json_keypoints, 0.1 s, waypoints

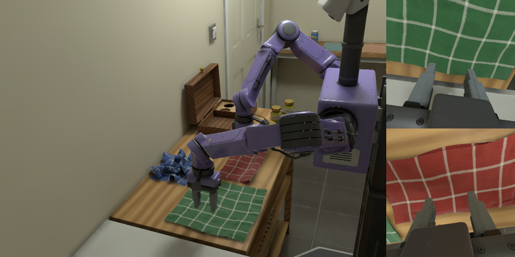R 407 -8 873, 0 0 -100, -4 -100 0, 51. L 429 393 882, 0 0 -100, -100 5 0, 46. Base. Camera 63 1287 1642, 36 -82 -45, -93 -37 -7
{"right": {"points": [406.5, -8.2, 992.9, 408.5, 27.7, 873.0, 405.3, -43.1, 872.7]}, "left": {"points": [428.8, 392.9, 1001.7, 396.0, 394.9, 881.8, 461.6, 391.5, 881.7]}, "base": [0.0, 0.0, 0.000]}

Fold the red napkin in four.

{"right": {"points": [406.6, -8.0, 987.7, 408.6, 27.9, 867.9, 405.4, -42.9, 867.6]}, "left": {"points": [427.6, 393.0, 1001.7, 395.9, 395.0, 881.4, 461.5, 391.6, 882.0]}, "base": [-0.1, 0.0, 0.000]}
